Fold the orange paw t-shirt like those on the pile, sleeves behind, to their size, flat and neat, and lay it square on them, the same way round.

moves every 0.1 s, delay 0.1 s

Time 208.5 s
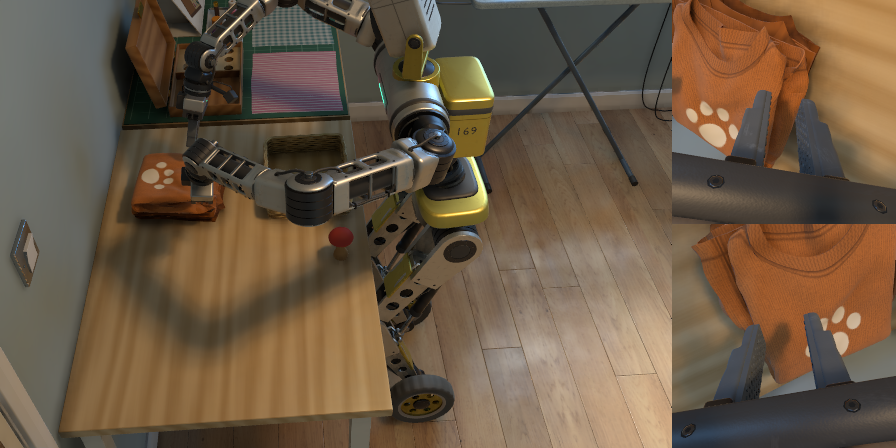C546 R408786595481593469504469405041e466717664 L422786551483588544504546411027e487725484

R481497494506501504508 L505495488501499502504
R482498494506501504500 L505495490
R483500495506501504507 L504496491501500501500e508497492
R484500495506501505500 L503497491502499501500e508497492
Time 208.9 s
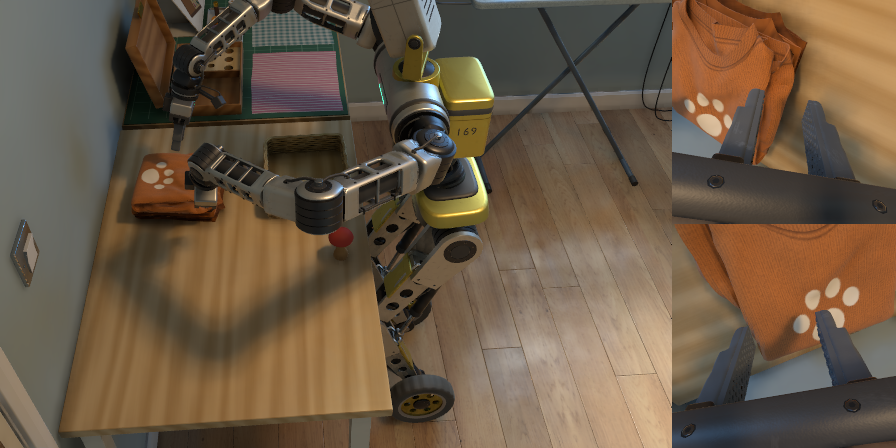C546 R399784592475594478504478402056e464715654 L424784546481587545503547412031e491725479

R485501494506501505506 L503497491502499501504
R484501494505500504500 L503498492
R484502495505500504506 L503498493502500500500
R485502495505501504500 L502498494502500500500
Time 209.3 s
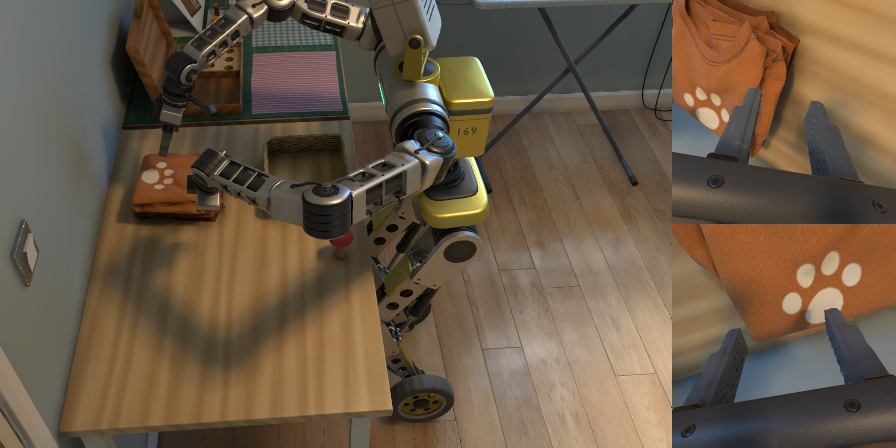C546 R392785590469594486505487401068e462716645 L425783542479586547504549413035e495724475

R487503494505501504505 L502499494501500501503
R487504495505500503500 L502499495501500501500
R487504496504500503504 L502499495
R489504496504500503500 L502499496501499500500
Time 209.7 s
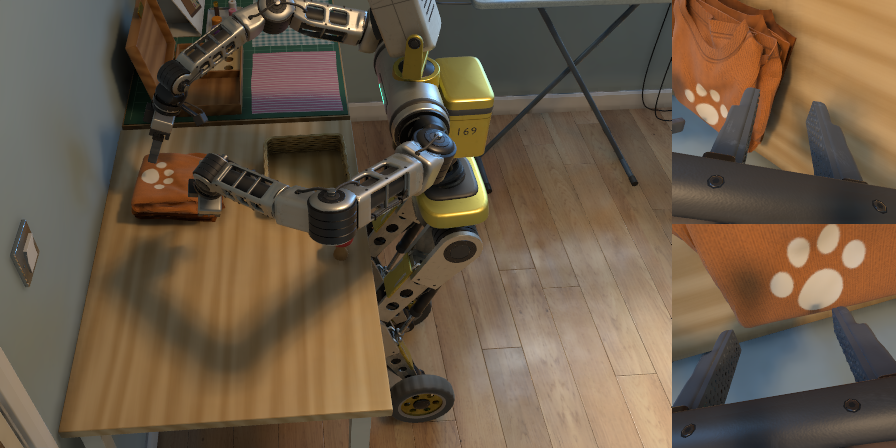C546 R386786587464593493504494400077e461719637 L426782540478584549503551414038e497725473

R490504496504500503503 L501499497502499500500
R492504496503500503500 L501500497
R494503497502500502500 L500500498501500501503
L500500499
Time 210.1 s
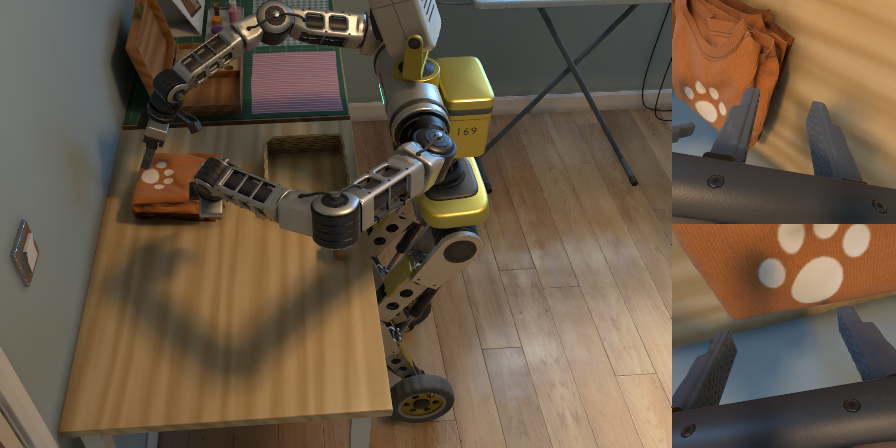C546 R382788585460592498504500400080e460723630 L427782538478583551504553415038e499726471

hold
hold
hold
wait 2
R498502500500501500500
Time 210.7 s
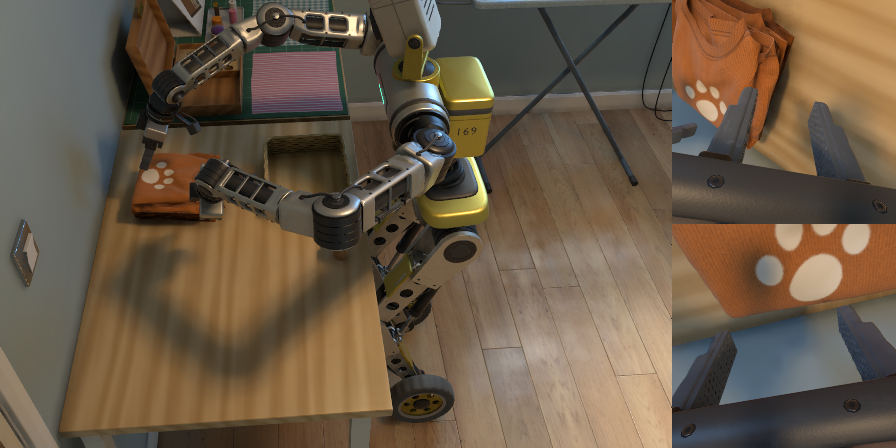C546 R382788585460591498504500400080e460723629 L427782538477583551503553415041e499726471

R495503500
R494505499
R493506499500500501500
R493508499500501501500
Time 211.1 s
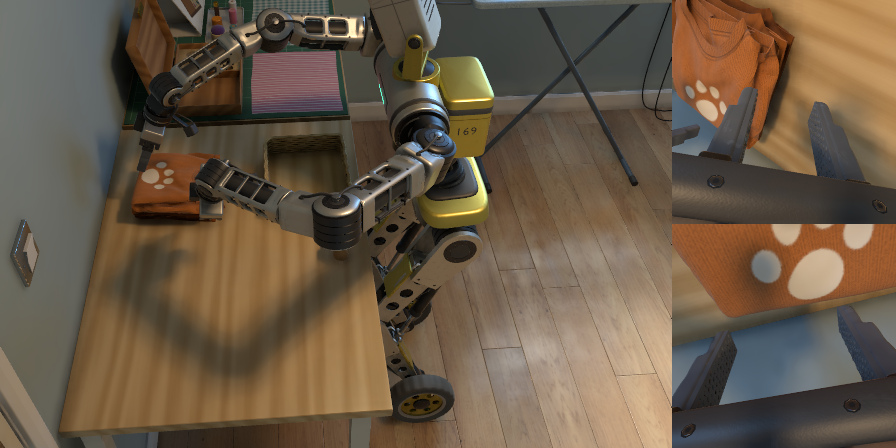C546 R380790585459591499504500400080e460726627 L427782538477583551503553415041e499726471

R494509499500501501500
R495511499
R496513500
R497513499
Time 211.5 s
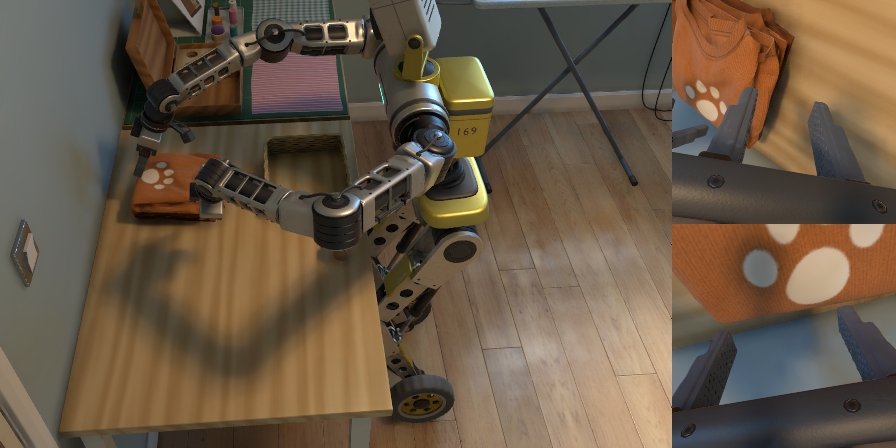C546 R377794585458591499503500400080e460731624 L427782538477583551503553415041e499726471

R496513500
R496512500
R496511499
R496509500
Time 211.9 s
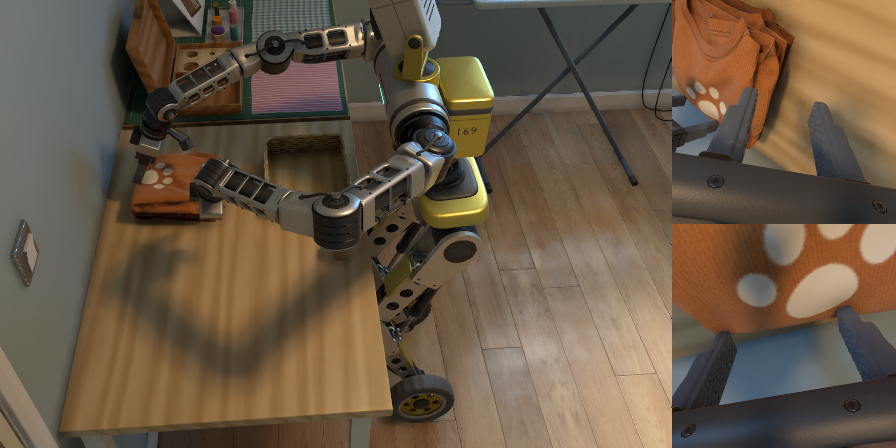C546 R376800585458591499503500400080e461737620 L427782538477583551503553415041e499726471

R497508500
hold
hold
hold
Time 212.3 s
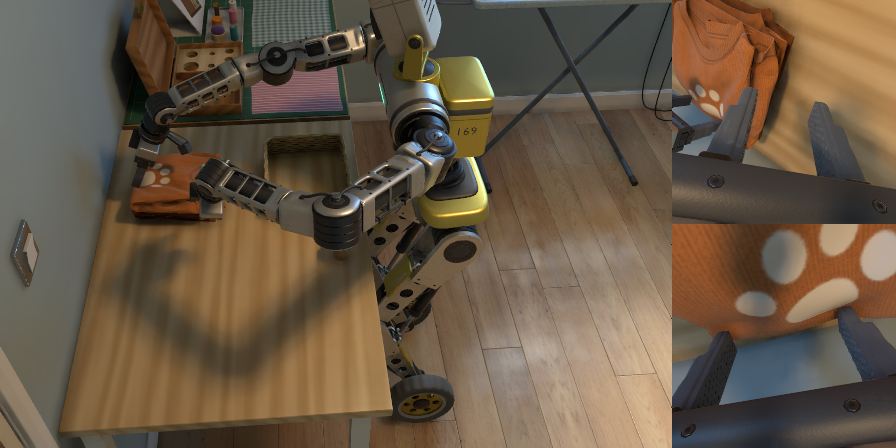C546 R375802585458591499503500400080e462741616 L427782538477583551503553415041e499726471

R500502500
R500503500
R500505500
R500505500
R500505500
hold
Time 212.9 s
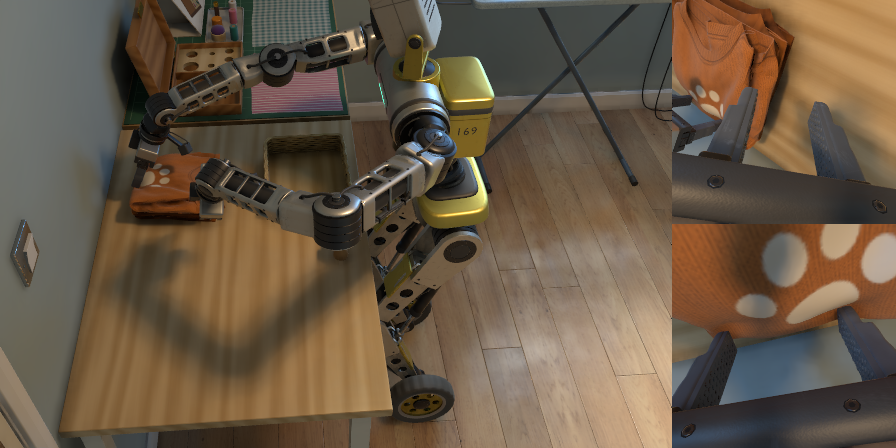C546 R375802585458591499503501400080e462742615 L427782538477583551503553415041e499726471

R501506500
hold
R500506500
hold
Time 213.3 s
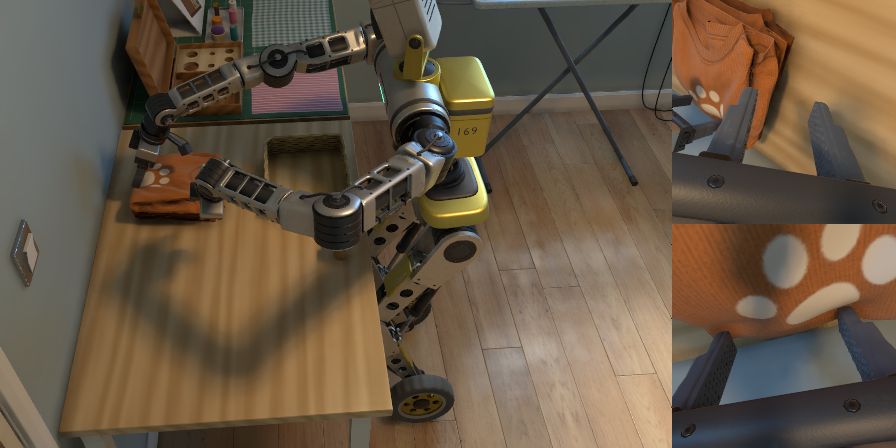C546 R375802585458591500503501400080e463742615 L427782538477583551503553415041e499726471

R501506500
hold
hold
hold
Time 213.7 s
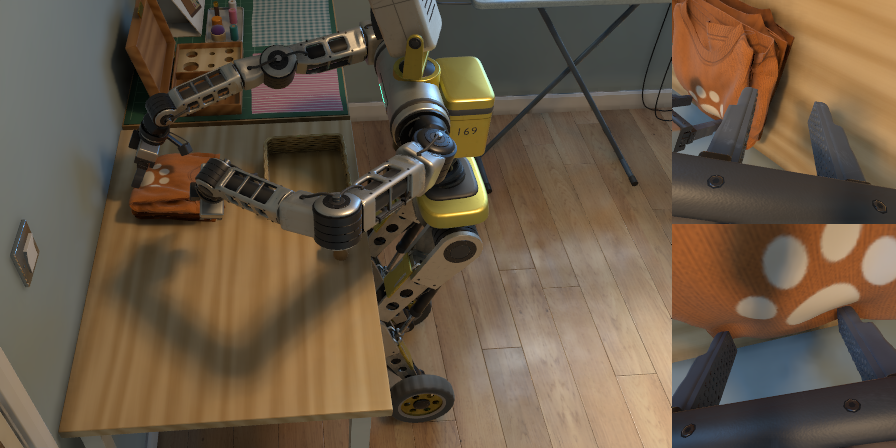C546 R375802585458591500503501400080e463743615 L427782538477583551503553415041e499726471

R499500500500500500500
R501497500499500500500
R503495500
R504490501
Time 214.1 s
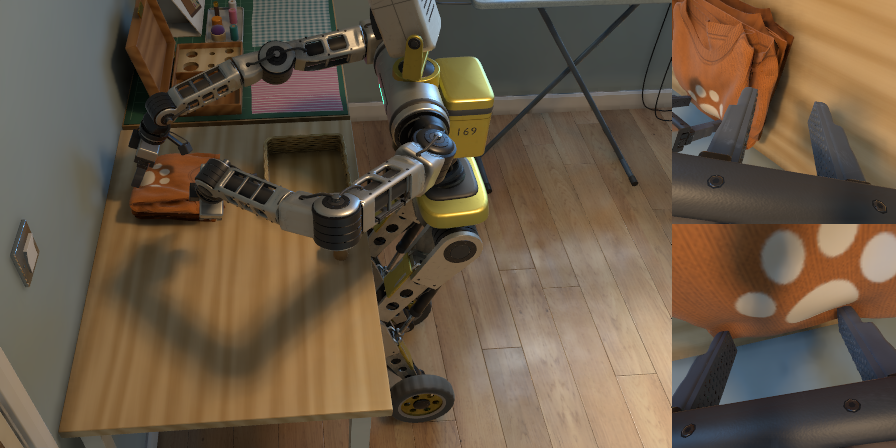C546 R375801585458591499503501400080e462741616 L427782538477583551503553415041e499726471

R504486500499500501500
R504486500499500502500
R504489500499500502500
R504492496499500502500
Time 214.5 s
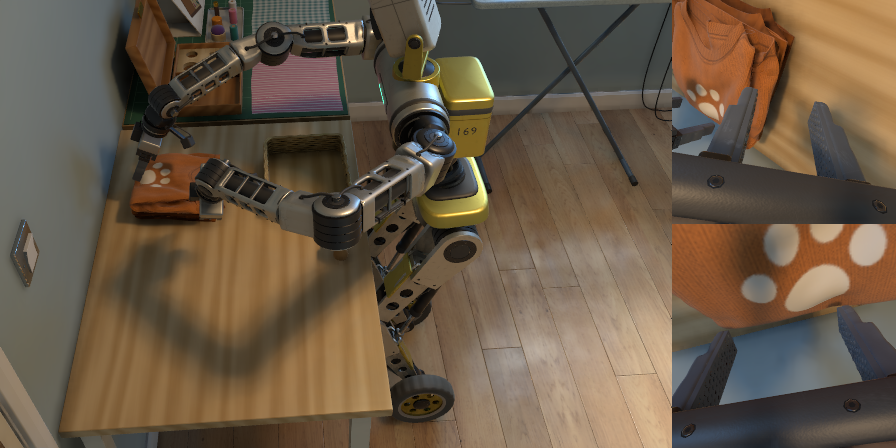C546 R377796585456590498503499400080e460733624 L427782538477583551503553415041e499726471

R504493493500500503500 L500500500
R504495490500500503500
R504496488500500502500e501499498
R504498488500500502500e500501497
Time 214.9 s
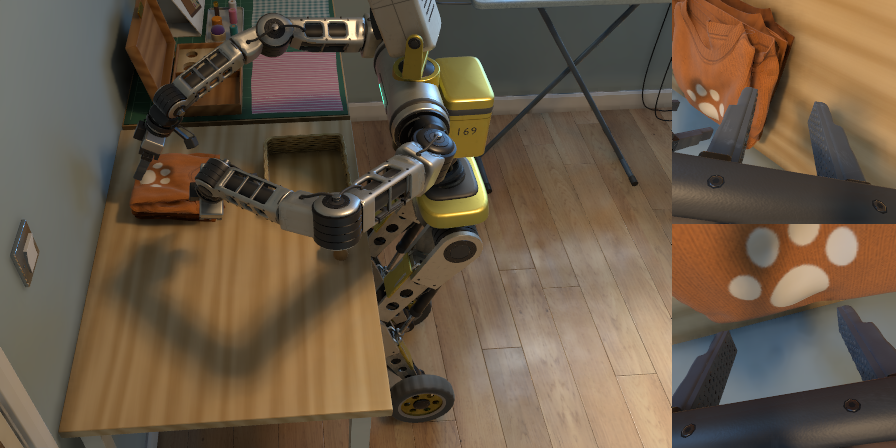C546 R378793581452588498503499400080e460728626 L427782538477583551503553415041e499726471

R503499491500500502500
R501499495
hold
hold
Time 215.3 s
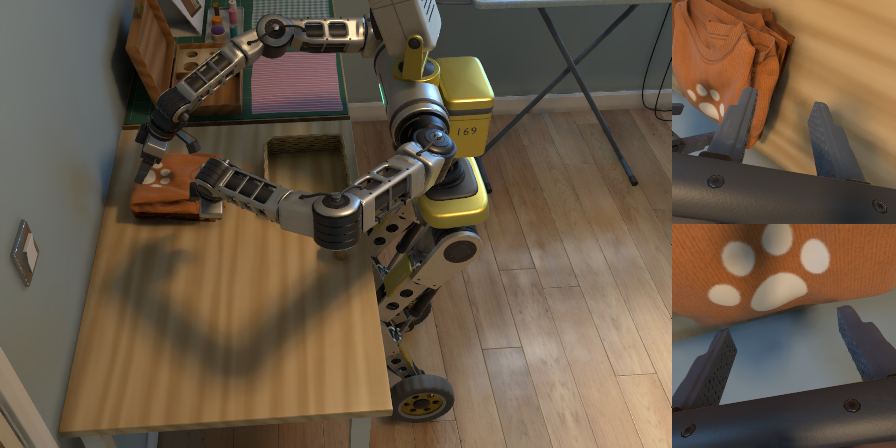C546 R379792578450587498503499400080e460728625 L427782538477583551503553415041e499726471

R497501498
R494502497500500501500
R493504496
R493505497501500501500
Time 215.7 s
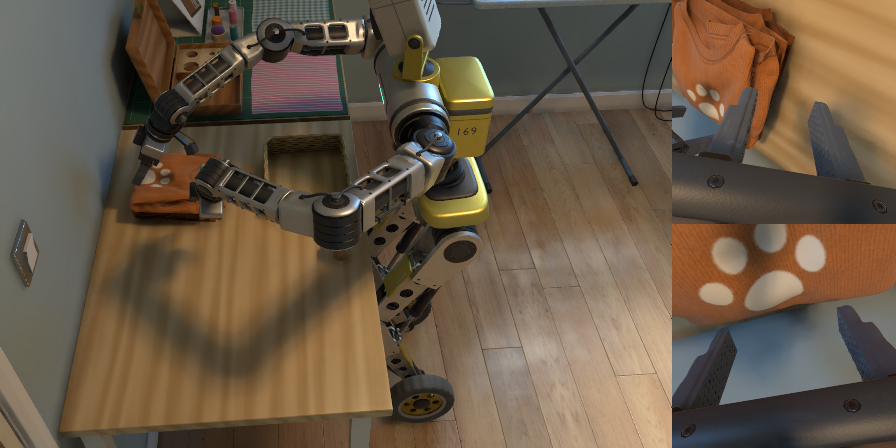C546 R378793577450586498503499400080e461730623 L427782538477583551503553415041e499726471

R496508498
R497509499
R499511500
R500512499
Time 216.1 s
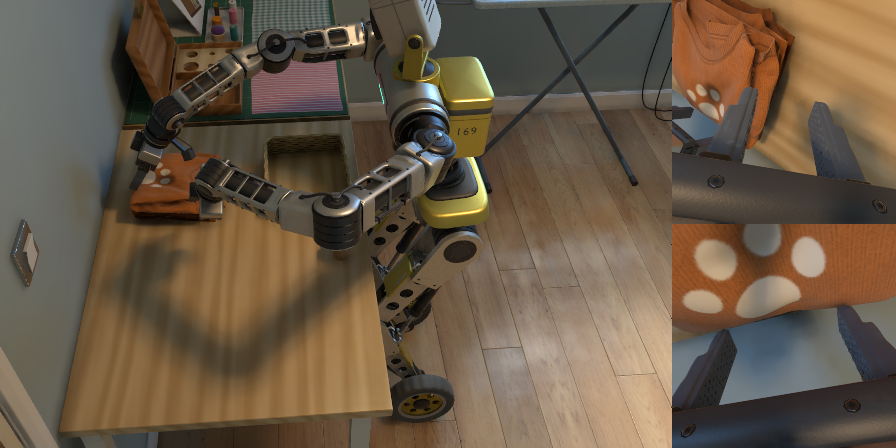C546 R376797576449586499503500400080e461735619 L427782538477583551503553415041e499726471

R499512500
R499511500
hold
hold
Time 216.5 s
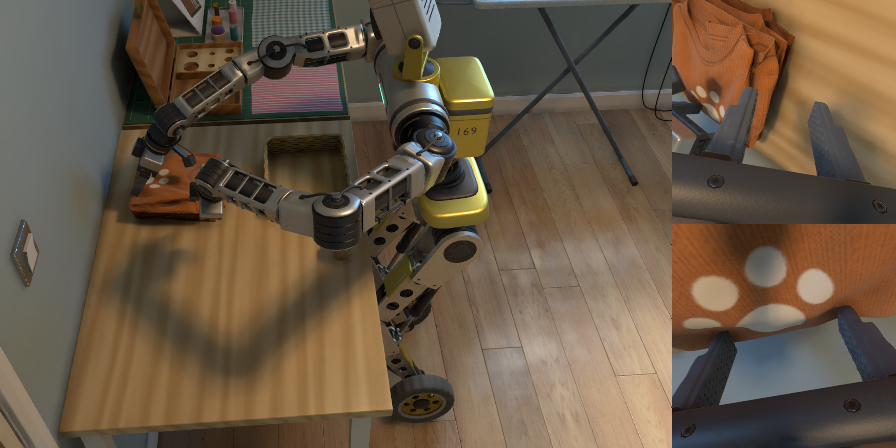C546 R376801576449586499503500400080e462738617 L427782538477583551503553415041e499726471

hold
R500502500
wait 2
R501502500
R501504500
hold
R500505500500500500500
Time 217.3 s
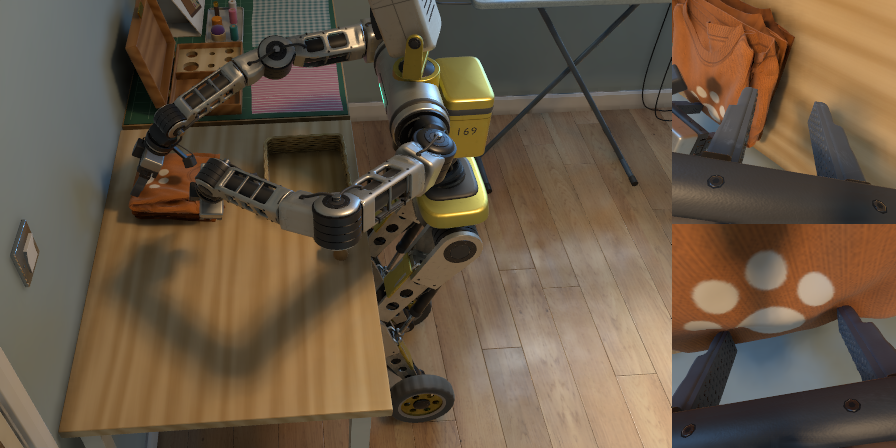C546 R376802576449586498503500400080e462738617 L427782538477583551503553415041e499726471

hold
R501505500
hold
hold
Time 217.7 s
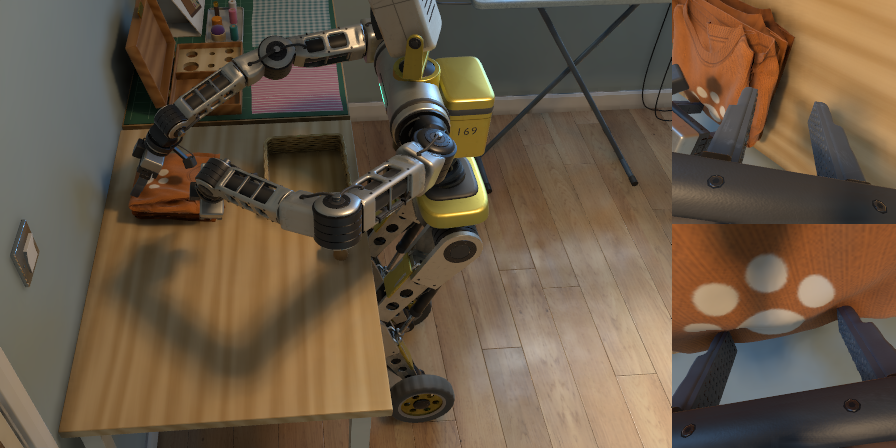C546 R376802576448585498503500400080e462738618 L427782538477583551503553415041e499726471

R500497500
R501493500
R501490501
R501487501
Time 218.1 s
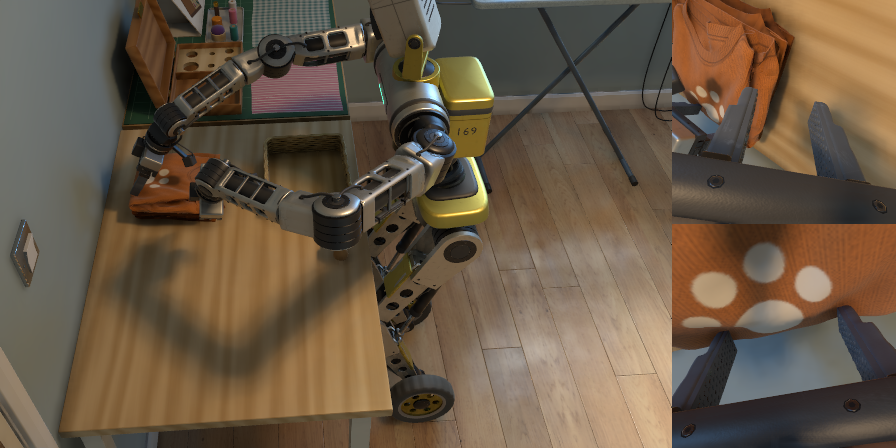C546 R376800576449586498503500400080e461737618 L427782538477583551503553415041e499726471

R500488500
R500493498
R500496495500499502500
R501497491
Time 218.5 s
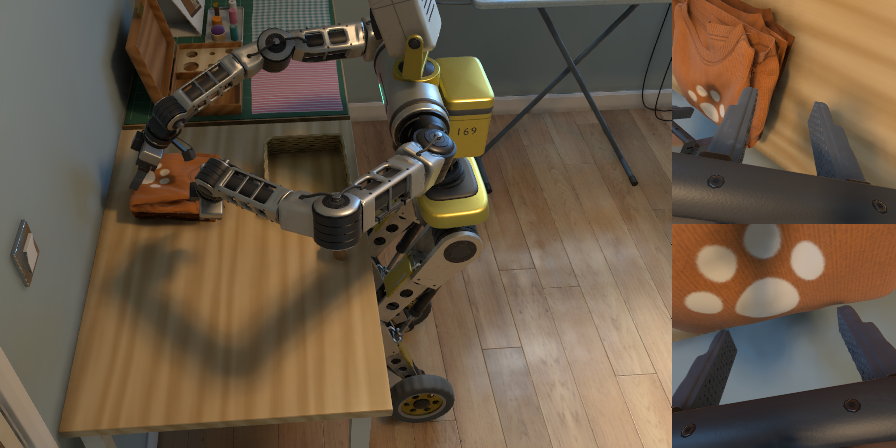C546 R376796576449586499503500400080e461734619 L427782538477583551503553415041e499726471

R501498488500500503500
R501500485500500503500
R500500487500500502500
R500500490500500502500
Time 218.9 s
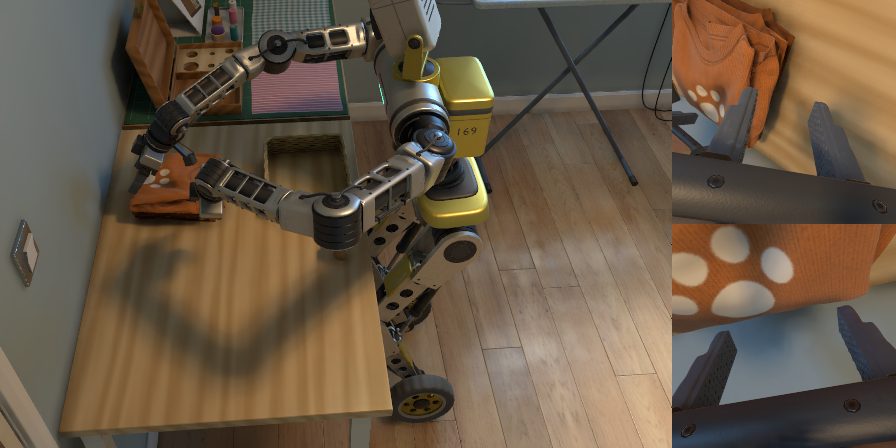C546 R376795571445584498504500400080e462734616 L427782538477583551503553415041e499726471

R500502494
R500506498500500501500
R500510500
R500513500
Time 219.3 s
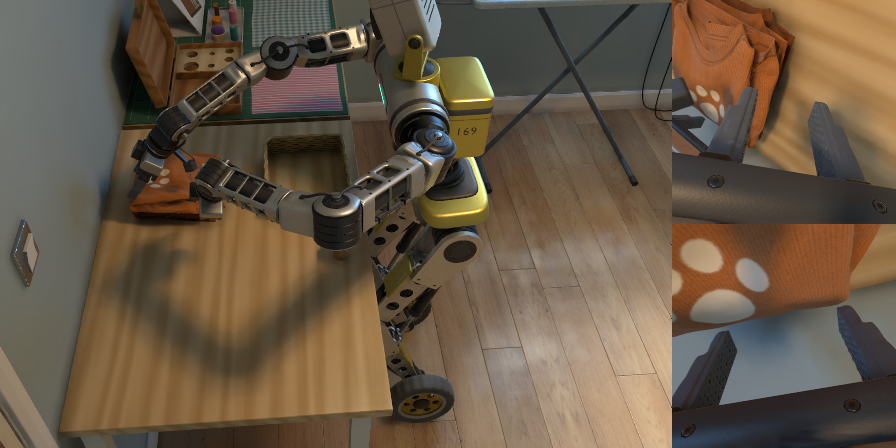C546 R376796568443582498503500400080e463736613 L427782538477583551503553415041e499726471

R499513500e500513499 Le500499500
R500512500e500513500
R500507501
hold
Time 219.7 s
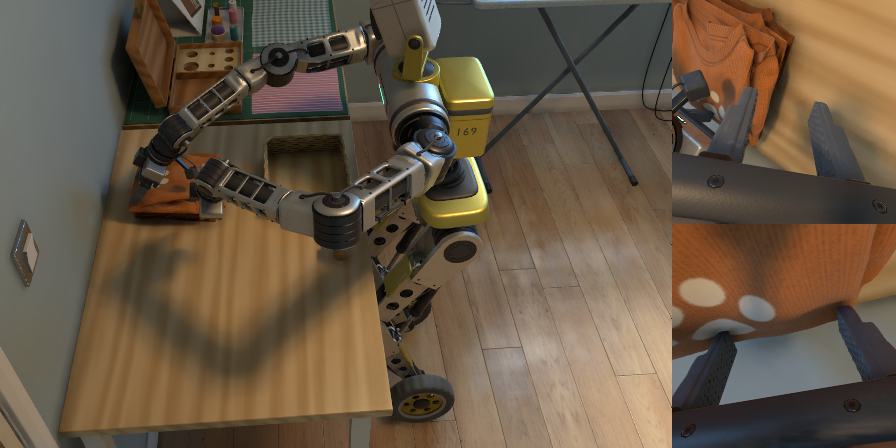C546 R376801568443582498503500400080e463741613 L427782538477583551503553415041e499726471

R500503500
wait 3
R500504501
R500505501
hold
R500505500
R500506500
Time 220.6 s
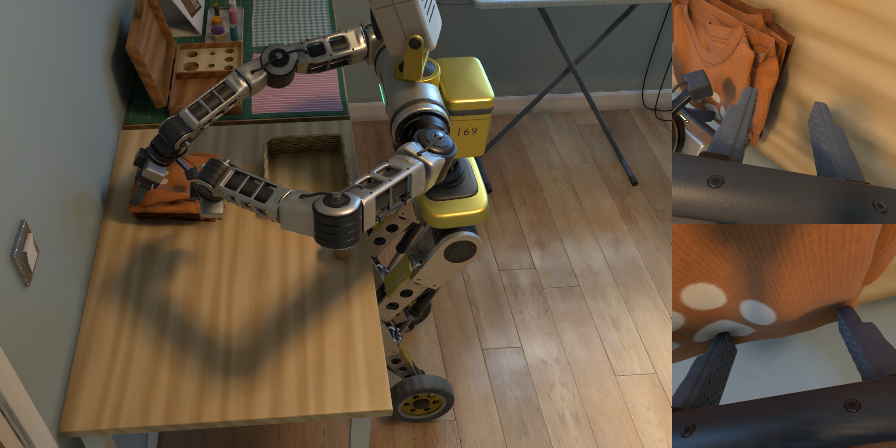C546 R376802568443582497503499400080e463741613 L427782538477583551503553415041e499726471

hold
R501506501
hold
hold
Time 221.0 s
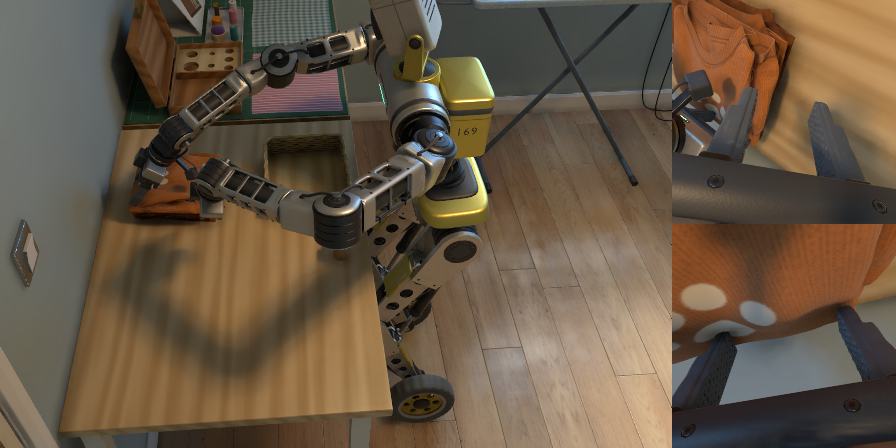C546 R376802568443582497504499400080e463741613 L427782538477583551503553415041e499726471

R501492500
R503483501
R505480501501500498500
R506481502501500497497
